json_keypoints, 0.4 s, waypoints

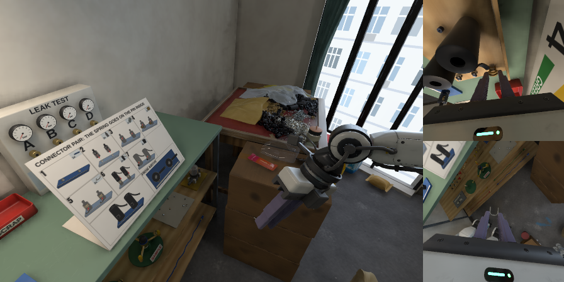R 404 -217 118, 9 43 -90, 8 -90 -42, 24. L 489 607 43, 37 -38 -85, 72 70 0, 28. Base. Camera 156 -20 553, 80 -19 -56, -23 -97 0
{"right": {"points": [393.2, -268.3, 226.3, 401.8, -197.0, 127.6, 405.3, -237.1, 108.9]}, "left": {"points": [444.0, 652.7, 144.5, 505.7, 623.6, 43.0, 471.6, 590.4, 42.9]}, "base": [0.0, 0.0, 0.000]}

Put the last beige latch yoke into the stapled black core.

{"right": {"points": [393.1, -268.3, 226.3, 402.0, -199.8, 126.3, 405.1, -234.3, 110.2]}, "left": {"points": [443.0, 650.8, 157.6, 503.0, 620.6, 56.0, 473.8, 591.3, 55.9]}}
